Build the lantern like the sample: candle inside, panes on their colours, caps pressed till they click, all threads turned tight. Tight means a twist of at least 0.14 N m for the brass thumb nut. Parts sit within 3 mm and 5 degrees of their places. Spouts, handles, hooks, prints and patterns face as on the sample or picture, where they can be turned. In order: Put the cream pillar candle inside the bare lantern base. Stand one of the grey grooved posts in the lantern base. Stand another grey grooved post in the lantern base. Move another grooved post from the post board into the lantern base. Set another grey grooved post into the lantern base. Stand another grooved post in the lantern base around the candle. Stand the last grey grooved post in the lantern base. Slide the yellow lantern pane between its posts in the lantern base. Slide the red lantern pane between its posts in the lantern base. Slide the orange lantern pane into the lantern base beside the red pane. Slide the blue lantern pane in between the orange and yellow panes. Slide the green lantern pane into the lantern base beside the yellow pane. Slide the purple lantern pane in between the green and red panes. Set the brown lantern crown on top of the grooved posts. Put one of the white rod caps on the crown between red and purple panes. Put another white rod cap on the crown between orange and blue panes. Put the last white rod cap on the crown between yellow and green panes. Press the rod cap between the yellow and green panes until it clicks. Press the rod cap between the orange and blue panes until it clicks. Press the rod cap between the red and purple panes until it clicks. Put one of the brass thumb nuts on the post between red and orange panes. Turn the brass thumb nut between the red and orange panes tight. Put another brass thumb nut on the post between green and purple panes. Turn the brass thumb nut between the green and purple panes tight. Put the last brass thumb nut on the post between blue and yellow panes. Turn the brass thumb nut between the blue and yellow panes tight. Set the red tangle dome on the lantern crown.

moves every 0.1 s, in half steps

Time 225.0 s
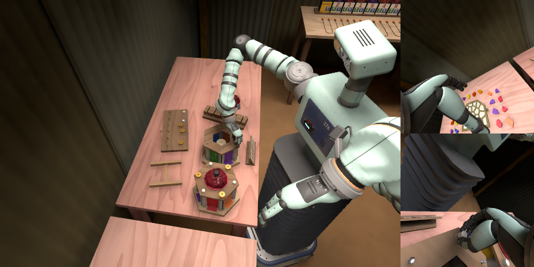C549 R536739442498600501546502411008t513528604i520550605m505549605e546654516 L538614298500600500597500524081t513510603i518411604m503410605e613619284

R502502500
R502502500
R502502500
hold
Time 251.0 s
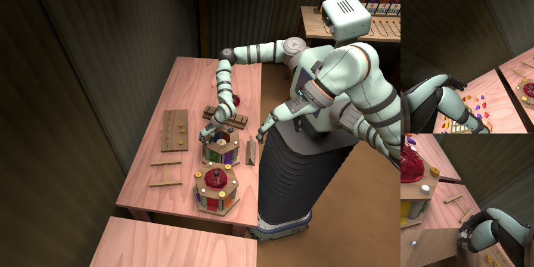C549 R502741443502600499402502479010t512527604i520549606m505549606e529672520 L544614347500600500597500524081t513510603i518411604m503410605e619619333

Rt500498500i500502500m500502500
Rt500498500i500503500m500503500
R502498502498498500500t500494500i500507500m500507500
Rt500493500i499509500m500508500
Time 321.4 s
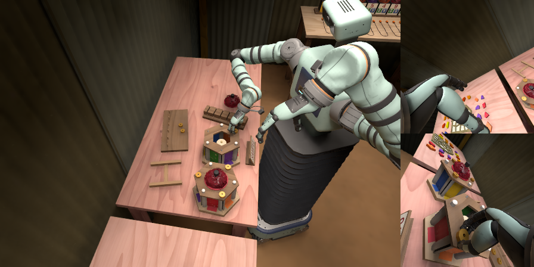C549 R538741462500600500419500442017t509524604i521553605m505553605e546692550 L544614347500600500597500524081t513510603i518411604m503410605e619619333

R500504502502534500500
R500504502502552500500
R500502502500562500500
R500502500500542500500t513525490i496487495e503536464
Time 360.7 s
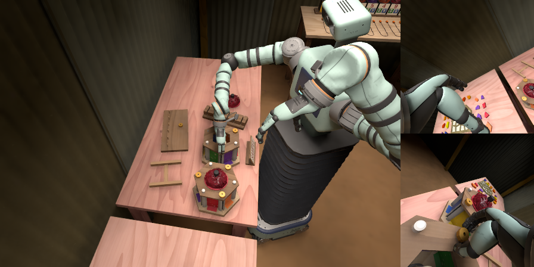C549 R518741433499600502491502400035t513516604i521563605m506563605e533682525 L544614347500600500597500524081t513510603i518411604m503410605e619619333

R500494500498396498500
R502496498498396498500
R504496499498396500500
R504496501498396500500
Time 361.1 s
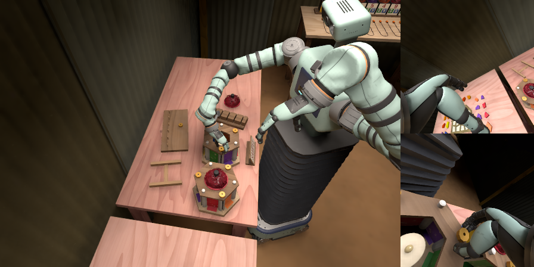C549 R518741433500600501563500423035t513516604i521563605m506563605e532685511 L544614347500600500597500524081t513510603i518411604m503410605e619619333

R502496502500398500500t500505500i499495500m500495500
R502496502502398502500
R504496503502406502500i500495500m500495500
R504496503502426502500t500504500i500495500m500495500
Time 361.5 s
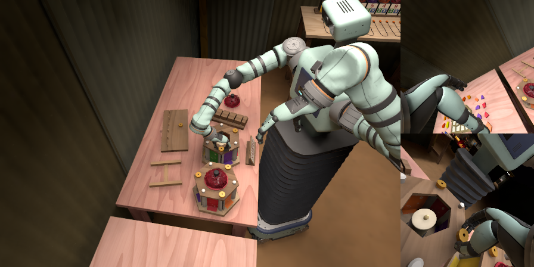C549 R518741433501600499600499496026t513520604i520558605m506558605e535683489 L544614346500600500597500524081t513510603i518411604m503410605e619619333

R502496502502462502500i500495500m500495500
R501498504502510500500t500503500i500495500m500495500
R501498506502554500500t500503500i500499500m499500500
R499498506502586502500t500501499i500498499m500499499
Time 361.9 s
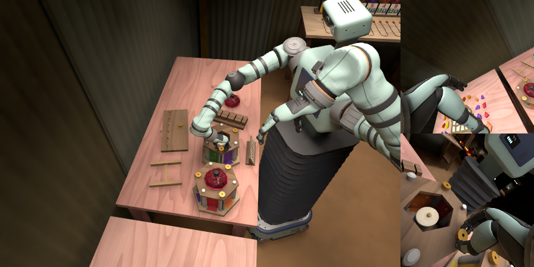C549 R518741433500600500600500495021t512521604i520555606m505555606e535683489 L545614346500600500597500524081t513510603i518411604m503410605e619619333

R499498506500604502500t501506499i499497499m500497499e479512608
R501498504500610500500t502509498i499494498m500494498
R501498504498612500500t502509498i499493498
R501498504498612500500
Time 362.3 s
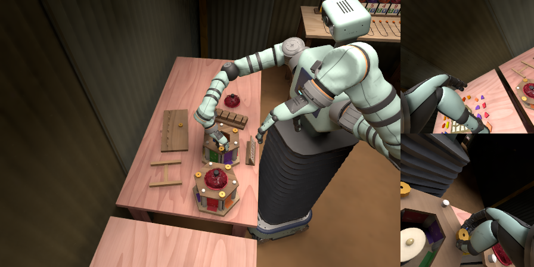C549 R518741433499600501566501425019t512523604i520555605m505555605e532685513 L544614347500600500597500524081t513510603i518411604m503410605e619619333

R501498504500610500500
R499498504500608500500
R501498504498606502500e501480539
R503498505498602502500e511520527
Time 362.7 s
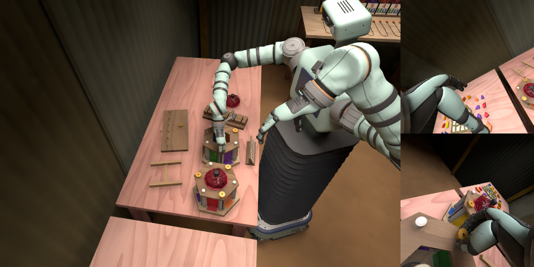C549 R518741433500600502501502400019t513523604i521555605m505555605e532681526 L545614347500600500597500524081t513510603i518411604m503410605e619619333

R504498503498602500500
R502498502498606502500
R502496502497610504500
R502496502497612504500
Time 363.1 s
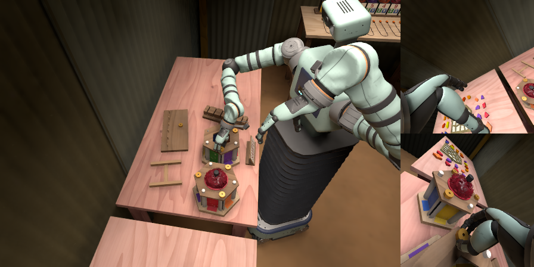C549 R518741433501600501423501436019t513523604i521555605m505554605e535690522 L544614347500600500597500524081t513510603i518411604m503410605e619619333

R502498502500612502500
R502496502500610502500
R500496502499606504500t501506499i499496499m500497499
R500496502501590504500t500502500i500499500m500499500
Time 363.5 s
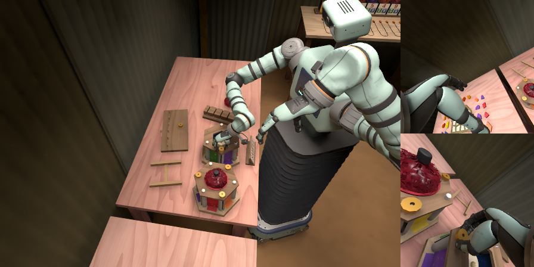C549 R518741433501600500401501512019t513522604i520554605m505554605e539700506 L544614346500600500597500524081t513510603i518411604m503410605e619619333

R502496502502568502500t500501500i500501500m500501500e524522437
R502496502500538502500t501500500i500502500m500502500
Rt501499500i500503500m500503500
Rt501498500i500504500m500503500
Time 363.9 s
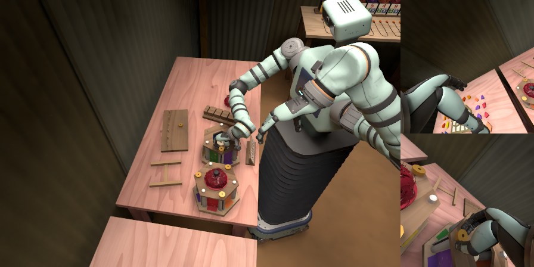C549 R518741433500600500410500543023t512520605i521556605m505556605e542702498 L544614347500600500597500524081t513510603i518411604m503410605e619619333

Rt501495500i500507500m500507500
R502498500t501494500
R502498500500492500500m500505500
R502498502500482500500t500499500
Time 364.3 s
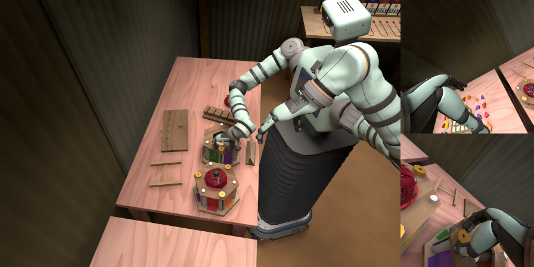C549 R518741433500600500409500542034t513516605i521563605m505562605e542702498 L544614347500600500597500524081t513510603i518411604m503410605e619619333

R502498502500458500500
R501498504500430500500
R501496504498410500500
R501496504498400500500e474458583
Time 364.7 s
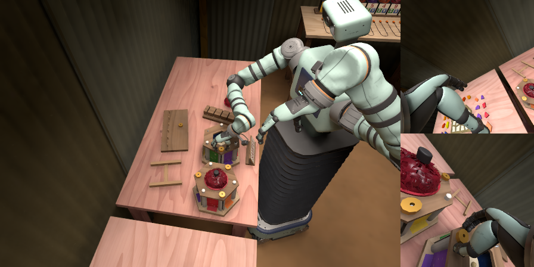C549 R518741433500600500400500494035t513515605i521563605m505563605e539700509 L544614347500600500597500524081t513510603i518411604m503410605e619619333

R502496502498398500500
R502496502498396500500
R502496502498396498500
R502496502500396498500
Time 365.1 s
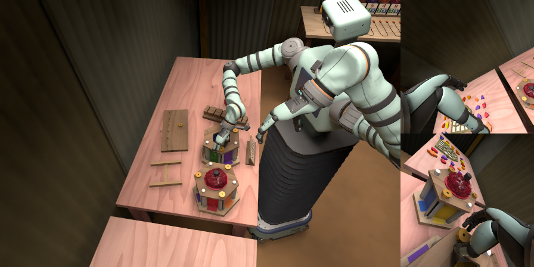C549 R518741433500600501426500432035t513515605i521563605m505563605e536691525 L544614347500600500597500524081t513510603i518411604m503410605e619619333

R502498502500396498500
R500496502498398498500
R498494502496400497500
R498494502498398498500
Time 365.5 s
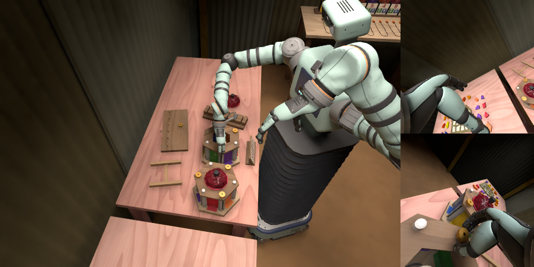C549 R518741433500600501504501400035t513515605i521563605m505563605e533683525 L544614347500600500597500524081t513510603i518411604m503410605e619619333

R500494500498396500500
R504496501498396500500
R504496501498396498500
R504496501500396500500t499501500
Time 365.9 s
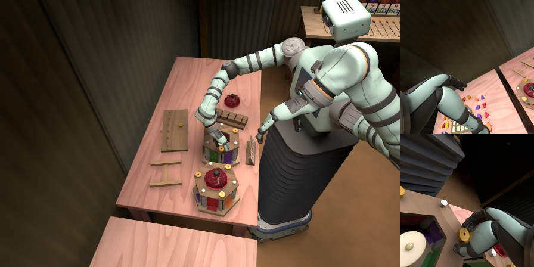C549 R518741433500600500573500432035t513515605i521563605m505563605e532685510 L544614347500600500597500524081t513510603i518411604m503410605e619619333

R504496501500398500500t499506500i499495500m500495500
R502496500502398500500
R502496502502410502500t500505500m500495500
R502496502502430502500t500504500i500496500m500495500
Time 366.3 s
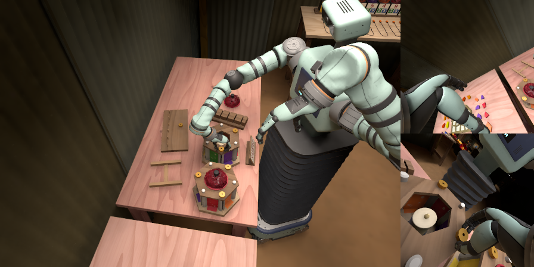C549 R518741433501600499600499492026t512520605i520559605m505559605e535682488 L544614346500600500597500524081t513510603i518411604m503410605e619619333

R501496504502472502500t500504500i500496500m500495500
R501498506502520502500t500504500i500496500m500495500
R501498506502560502500t500501500i500499500m500499500
R501498506502590500500t501505498i500498499m500497498e479510590
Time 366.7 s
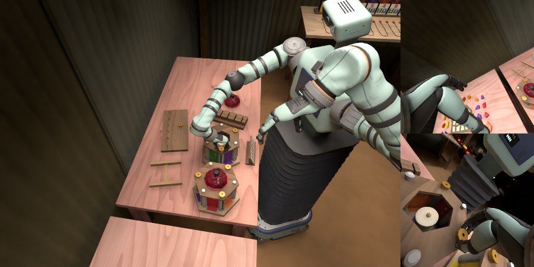C549 R518741433500600500600500492022t512522605i520557606m505556606e535683490 L544614346500600500597500524081t513510603i518411604m503410605e619619333

R501498504500606500500t502510497i499497499m500496498
R501498504500612500500t502511497i499496499m500495498
R501498504500612500500i499495499m499494498
R501498504500612502500
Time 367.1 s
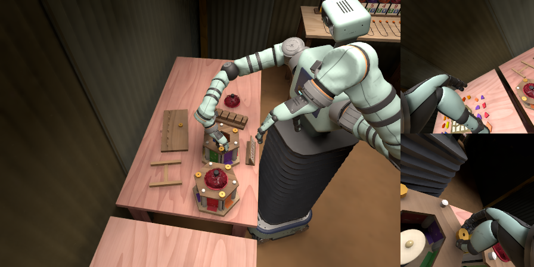C549 R518741433500600501570501429020t513524604i520557605m506556605e532685513 L544614347500600500597500524081t513510603i518411604m503410605e619619333

R501498504500610502500
R501498504498608502500m500494498
R502498502498604500500
R504498503496600499500e511522518
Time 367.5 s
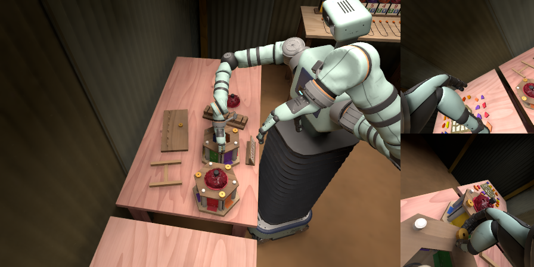C549 R518741433500600502487502401020t513524604i520556605m505556605e532681526 L545614347500600500597500524081t513510603i518411604m503410605e619619333

R502498502498602500500
R502498502498606502500
R502496502499610504500
R500496500500612502500
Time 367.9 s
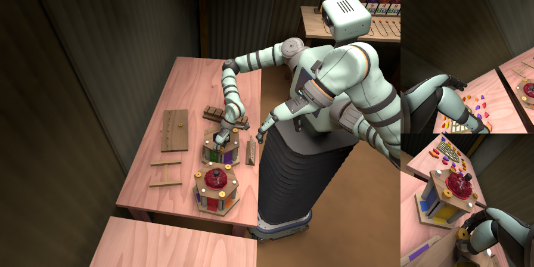C549 R518741433501600501421501439020t514524604i520556605m505556605e535691522 L544614347500600500597500524081t513510603i518411604m503410605e619619333

R500498500500612502500
R500496502502610502500
R500496502502602502500t500506498i500498499m500497499
R500496502502586502500t500502500i500500499m500499500
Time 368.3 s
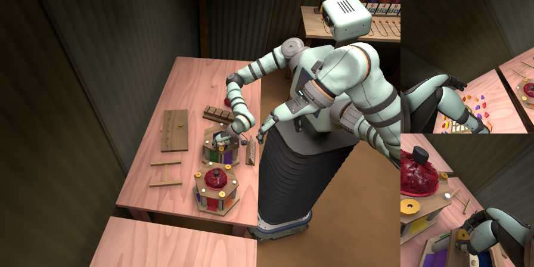C549 R518741433501600500401501516020t513522604i520555605m505555605e539700505 L544614346500600500597500524081t513510603i518411604m503410605e619619333

R502496502502562502500t501500500i500502500m500501500
R502496502500530502500t502500500i500503501m500502500e511510472
R502496502500508502500t502499500i500503501m500503500
Rt502498500i500503500m500503500
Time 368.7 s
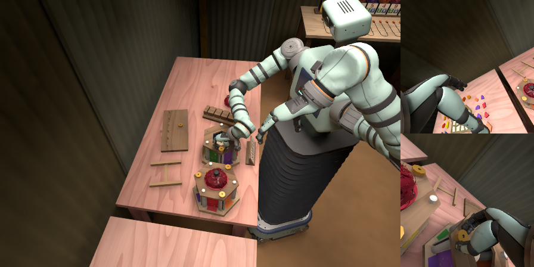C549 R518741433500600500410500543025t513520605i520558605m505557605e542702498 L544614347500600500597500524081t513510603i518411604m503410605e619619333

Rt501495500i500505500m500506500
Rt500495500
R502498502500492500500t499497500
R504500503500482500500
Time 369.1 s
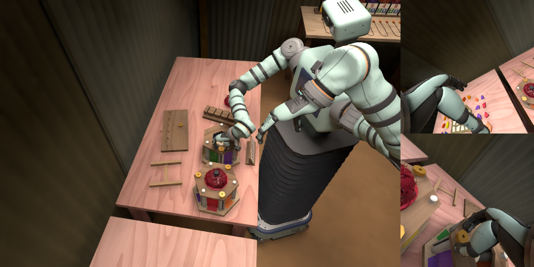C549 R518741433500600500409500541034t513516605i520562605m505562605e542702498 L544614346500600500597500524081t513510603i518411604m503410605e619619333

R503498505500458500500
R501498504500430500500
R501498504498410500500e473466576
R501496504498400500500
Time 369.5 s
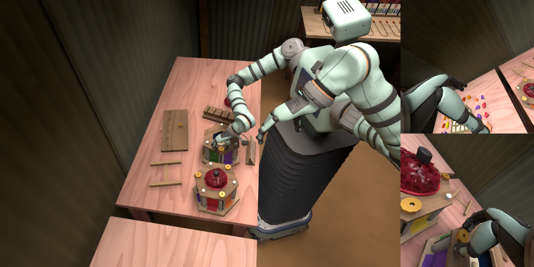C549 R518741433500600500400500495035t513515605i520563605m505563605e539699510 L544614347500600500597500524081t513510603i518411604m503410605e619619333

R502496502500396500500
R502496502500396498500
R502496502498396498500
R502498502498396498500
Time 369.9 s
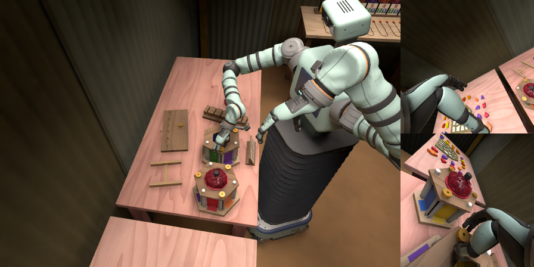C549 R518741433500600501433501426035t513515605i520563605m505563605e535691525 L544614347500600500597500524081t513510603i518411604m503410605e619619333

R502498502498398498500
R500496502498398498500
R498494502498398498500
R498494500498398498500
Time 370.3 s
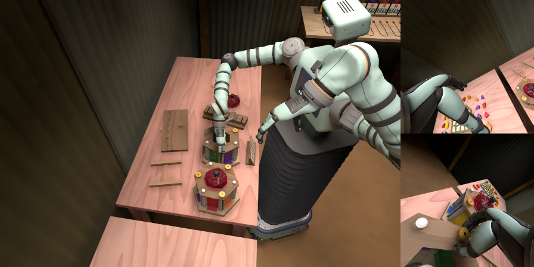C549 R518742433499600502504502400035t513515605i520563605m505563605e533682525 L544614347500600500597500524081t513510603i518411604m503410605e619619333

R500494500498398498500
R504496501498396500500
R504496501498396500500
R504496501500396500500t500502500i500499500
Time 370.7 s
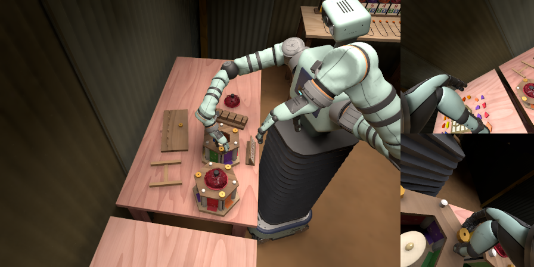C549 R518741433500600500566500425035t513515605i520563605m505563605e532685510 L544614347500600500597500524081t513510603i518411604m503410605e619619333

R502496500500396500500t500506500i500495500m500495500
R502496500502398500500t500506500
R502496502502410502500t500505500i500495500
R504496503502432502500t500505500i500495500m500495500
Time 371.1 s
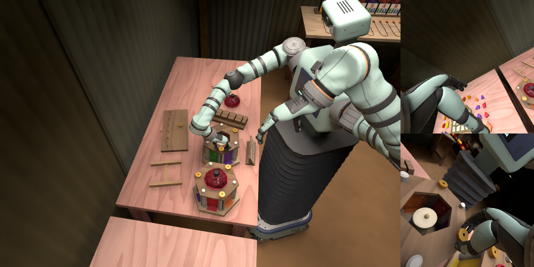C549 R518741433501600499600499499025t513521605i520558605m505558605e535683488 L544614346500600500597500524081t513510603i518411604m503410605e619619333

R503496505502472502500t500504500i500495500m500495500
R501496506502518502500t500499500i500495500
R501498506502560502500t500501500i500499500m501500500
R501498506502590500500t501506498i499497499m500499499e480510586
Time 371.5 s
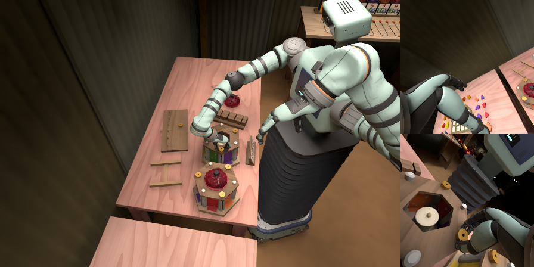C549 R518741433500600500600500500022t512521605i520555606m505555606e534683491 L544614346500600500597500524081t513510603i518411604m503410605e619619333

R499498504500604500500t502511497i499496498m500497498
R500498502498608500500t502513497i499495499m499494498
R500498502498608500500t501510498i499494499m499492498
R500496502500608500500e501492594
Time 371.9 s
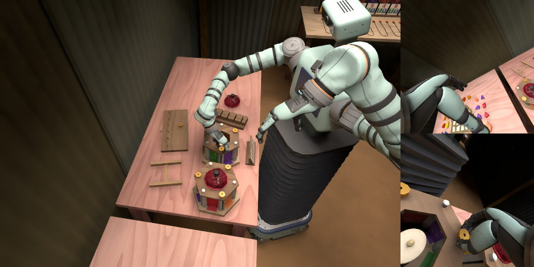C549 R518741433500600501565501424019t513524604i520555606m505557605e532686513 L544614347500600500597500524081t513510603i518411604m503410605e619619333

R500496500500598500500i499494498
R500498500498580500500t503509497m500492497
R500498502496552499500t504510497i499496498
R500496502496524499500
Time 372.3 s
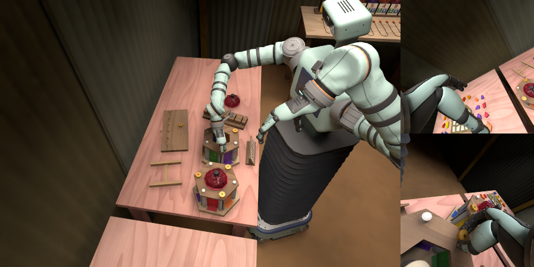C549 R518741433500600500512500401019t511523604i520553605m506556606e532682524 L545614347500600500597500524081t513510603i518411604m503410605e619619333

hold
hold
R497496504500504502500
R495500503502516502500t506517495i499494499m499490496
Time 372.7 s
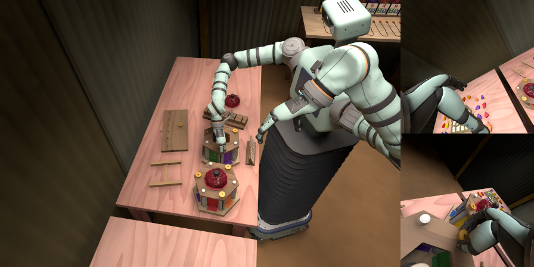C549 R518741433501600500509499400019t511523604i520553605m506556605e532682525 L544614347500600500597500524081t513510603i518411604m503410605e619619333

R495502503502532500500t507523492i498490497m499486494
R497502504500548500500t507524491
R497502504500558500500
R497502504500564500500
